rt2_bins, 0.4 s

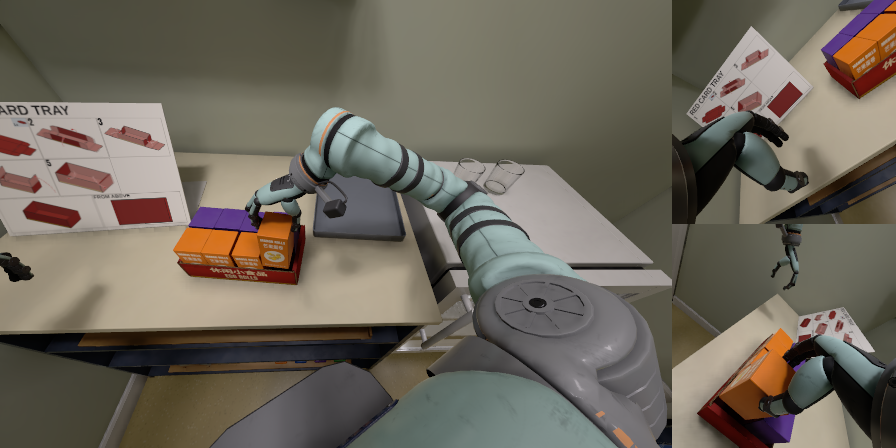R 413 -99 180, 2 8 -100, 54 84 8, 52, tips 13 7 104, 17 72 105, 3 72 105. L 477 289 162, 0 0 -100, -94 35 0, 49, tips 13 -9 104, 17 -71 105, 3 -70 105. Base. Head -30 43. Camera 134 -41 507, 54 -37 -76, -50 -86 7

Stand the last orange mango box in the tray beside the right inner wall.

0 130 131 126 128 128 126 138 128 128 128 128 128 128 128 128 128 128 128 128 128 128 128 100 128 128 128 128 128 128 128 128 128 128 128 128 128 128
